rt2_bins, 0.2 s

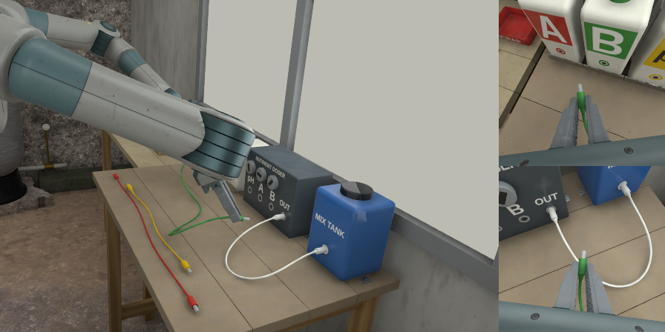R 632 -169 93, 47 -18 -87, -49 -87 -9, 13. L 695 296 88, 44 27 -85, 47 -88 -3, 13. Base. Camera 145 -1017 591, 49 80 -34, 87 -49 9

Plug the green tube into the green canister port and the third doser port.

0 150 151 127 131 127 156 255 140 127 123 128 129 100 254 128 128 128
